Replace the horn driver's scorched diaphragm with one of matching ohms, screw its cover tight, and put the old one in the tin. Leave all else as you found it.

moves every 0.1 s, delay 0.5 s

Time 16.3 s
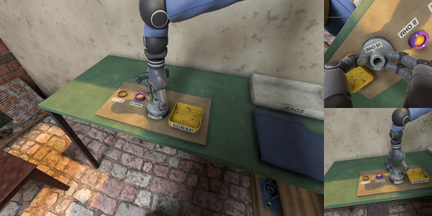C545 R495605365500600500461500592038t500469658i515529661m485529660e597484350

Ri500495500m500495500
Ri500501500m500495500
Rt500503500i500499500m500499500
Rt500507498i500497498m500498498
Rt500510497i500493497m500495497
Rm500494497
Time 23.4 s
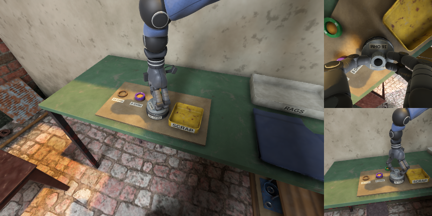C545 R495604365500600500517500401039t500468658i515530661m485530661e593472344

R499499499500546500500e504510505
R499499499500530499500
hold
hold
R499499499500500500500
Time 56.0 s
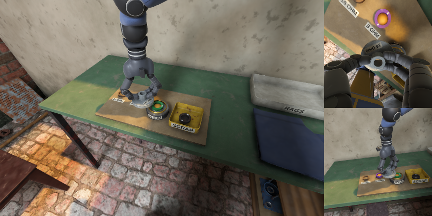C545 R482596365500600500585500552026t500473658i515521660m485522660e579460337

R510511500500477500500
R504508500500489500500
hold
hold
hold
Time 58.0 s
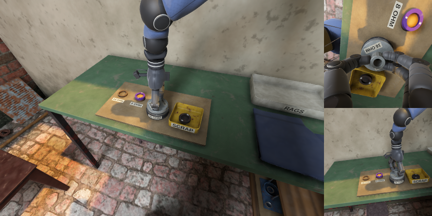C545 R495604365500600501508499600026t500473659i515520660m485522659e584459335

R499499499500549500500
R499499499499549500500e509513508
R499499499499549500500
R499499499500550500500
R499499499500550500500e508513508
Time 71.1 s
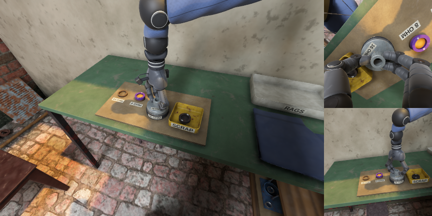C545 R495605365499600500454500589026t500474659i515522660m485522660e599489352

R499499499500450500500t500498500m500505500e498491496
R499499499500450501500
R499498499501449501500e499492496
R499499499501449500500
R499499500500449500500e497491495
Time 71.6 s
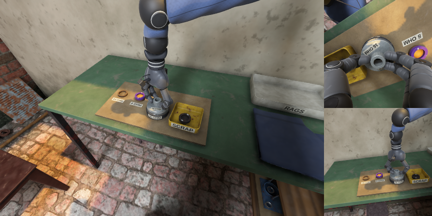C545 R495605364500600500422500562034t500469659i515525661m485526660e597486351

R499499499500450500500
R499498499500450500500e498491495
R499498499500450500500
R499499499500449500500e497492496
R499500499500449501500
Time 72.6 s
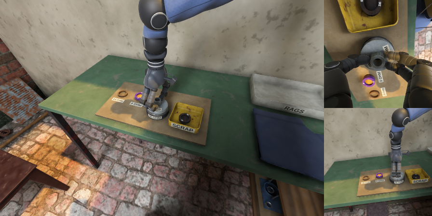C545 R495605364500600500461500408039t500468659i515530661m485530660e594477347

R499499499500450500500e495490494
R499499499500450501500
R499499499500449501500e496491495
R499499499500449500500
R499498499501450500500
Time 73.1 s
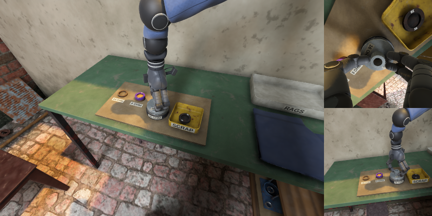C545 R496605365500600500549500413039t500468659i515530661m485530660e592471343

R499498499500450500500e495491493
R500499499500449500500
R499499499500449501500e494490493
R499499499500450501500
R499499499500450500500
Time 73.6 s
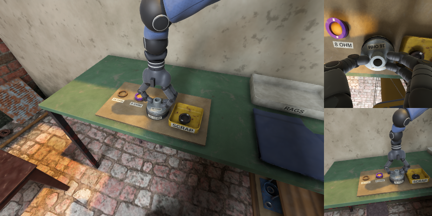C545 R495606365500600500599500486039t500468659i515530661m485530660e588466340

R499499499500459500500e494493495
R499498499500478500500
R499499499
hold
hold
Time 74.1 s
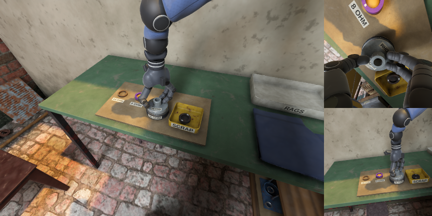C545 R495606365500600500571500571039t500468659i515530661m485530660e584460337

hold
Rt500506500i500496500m500496500
Rt500508500i500494500m500495500
Rm500495500
Rt500499500i500494500m500495500
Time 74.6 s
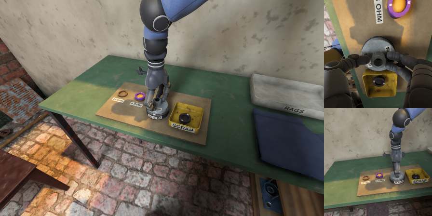C545 R495605365500600500548500588039t500468659i515530661m485530660e583459335

Ri500494500m500495500
Ri500494500m500495500
Ri500500499m500498500
Rt500507497i500495497m500495497
Rt500514493i500490494m500490494
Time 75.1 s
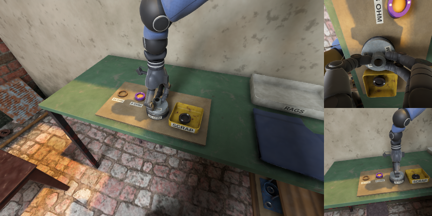C545 R495605365500600500548500588028t500474659i515524661m485525660e583459336

Rt500517491i500486493m500487493
Rt500517492i500485493m500486493
R499501498t500516492
R499504498500502500500t500512494i500487494m500489494
R499506499500507500500
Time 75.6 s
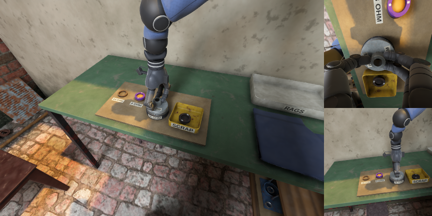C545 R495605365500600500548500588025t500474658i515522660m485522660e583459335

R499506499499515500500t500514493i500486494m500487494
R499506498499527501500t500516493i500485494m500486494
R499506498499538500500t500517492i500484493m500485493e508513510
R499506498499544500500e506513510
R499506498499545500500e507514510
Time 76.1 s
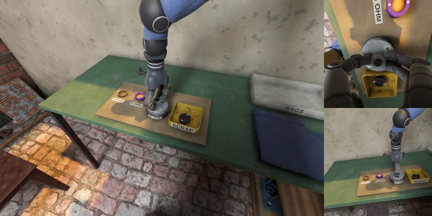C545 R495606365501600501552499586025t500474657i515522659m485522659e583459336

R499506498499545500500e509516511
R499506498499545500500e509516511
R499505498499545500500e509516511
R499505498499546500500e509516510
R499506498500546501500e509516510
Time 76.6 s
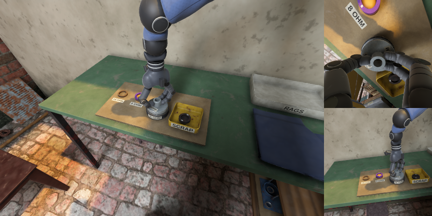C545 R495606365500600501593499537025t500474657i515522659m485522659e586463339

R499499499500491500500e500499500
hold
hold
hold
hold
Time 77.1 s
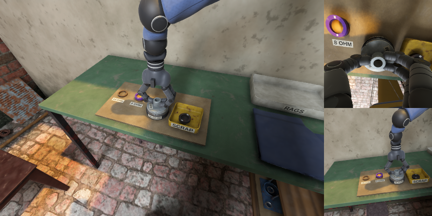C545 R496606365501600500591500459025t500474657i515520658m485523659e589468342

R500498499t500512494i500491496m500488495
Rt500504498i500497499m500496499
R499497499t500499500i500501500m500501500
R499495499t500498500i500503500m500502500
R500486499t500497500i500504500m500504500
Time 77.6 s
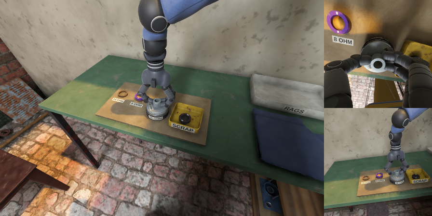C545 R495606365501600500598499481024t500474658i515518659m485523660e588467341

R500476498501499500500t500496500i500506500m500504500
R501467495504497502500t500489502i500515504m500513504
R502463492507495503500t500486510i500523517m500520517
R505468489510492504500t500482518i500517516e526482473
R505476487512490505500t500488515i500515513e527486474
R506482486513490505500m500504504e529490476
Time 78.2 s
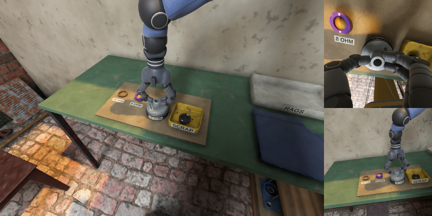C545 R496601365501600501598499482031t500470658i515522659m485526660e589464338

R506485486514490505500e528493478
R505487485514490505500e526494480
R505487486514491504500e524495481
R504489489511493503500
R503493492508495501500
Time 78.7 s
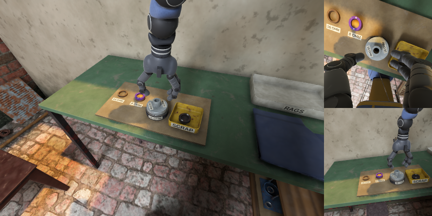C545 R498586360492598518600509497074t500451677i515547677m485547677e602455325

R501496496
hold
R499499499500500500500
R499499499
hold
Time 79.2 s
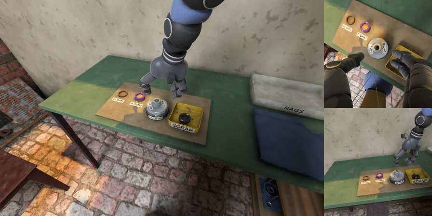C545 R500581355482591537598514514075t500451676i515548678m485548678e611452316

hold
hold
hold
hold
hold
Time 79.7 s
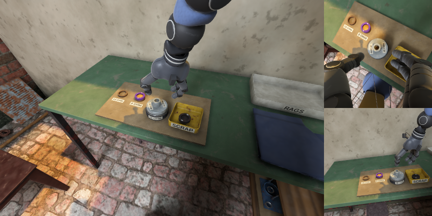C545 R500581355481591538598514515075t500451676i515548678m485548678e611452316

hold
hold
hold
hold
hold
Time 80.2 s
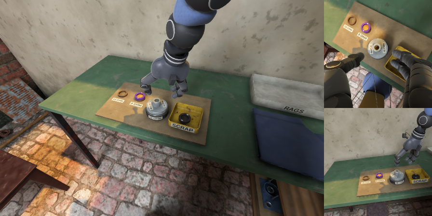C545 R500581355481591538598514515075t500451676i515548678m485548678e611452316

hold
hold
hold
hold
hold
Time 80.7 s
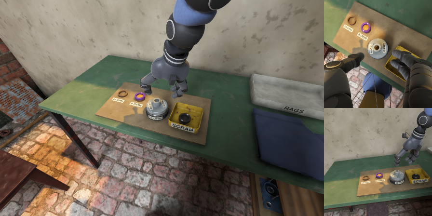C545 R500581355481591538598514515075t500451676i515548678m485548678e611452316

done
